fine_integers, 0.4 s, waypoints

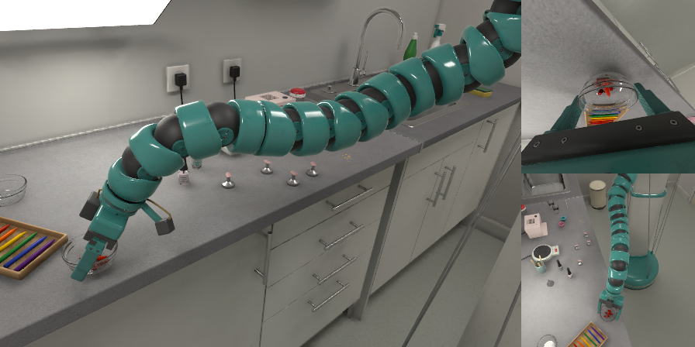R 853 -313 27, 47 -18 -86, 35 94 0, 90. Camera 840 279 497, -41 -78 -48, -90 43 7
85337,-31308,2727,4710,25774,-1241,8965

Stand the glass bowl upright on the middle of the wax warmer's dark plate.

84965,-31728,4420,4705,25758,-1246,8371
